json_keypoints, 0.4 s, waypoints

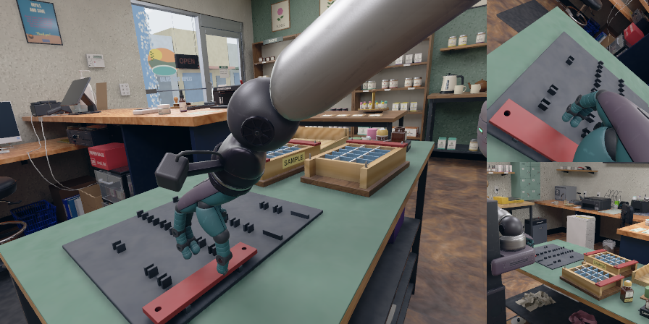R 456 396 57, 0 0 -100, 100 -5 0, 55, tips 15 12 124, 24 81 125, 7 82 125, -9 40 66, -21 39 60. Base. Camera 178 621 291, 62 -74 -26, -78 -63 -8
{"arm": {"points": [456.2, 396.5, 177.5, 418.6, 398.1, 57.6, 493.1, 394.3, 57.4], "thumb": [14.9, 11.9, 124.1], "index": [23.6, 81.3, 124.9], "middle": [6.8, 81.8, 125.0], "ring": [-9.5, 39.7, 65.7], "little": [-21.1, 39.0, 59.9]}, "base": [0.0, 0.0, 0.000]}

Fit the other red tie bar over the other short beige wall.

{"arm": {"points": [457.0, 396.5, 147.2, 419.3, 397.9, 27.3, 494.1, 394.2, 27.1], "thumb": [15.2, 11.5, 124.2], "middle": [6.8, 81.9, 125.0], "ring": [-9.5, 39.7, 65.8], "little": [-21.0, 39.0, 60.0]}, "base": [0.1, 0.0, 0.000]}
